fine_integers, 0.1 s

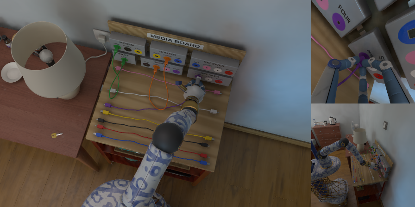R 713 -218 848, 85 -13 -51, 10 -91 41, 11, tips 0 -18 145, 4 2 141, -15 8 146. Base. Camera 92 -105 2248, 33 4 -94, 12 -99 0
71293,-21813,84800,24518,4162,13399,1077,0,-1804,14547,444,245,14075,-1491,828,14584,0,0,0

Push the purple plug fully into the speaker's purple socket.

70352,-21724,84564,23875,4512,14071,1407,0,-1855,14553,990,593,14273,-1553,877,14583,-20,3,-2
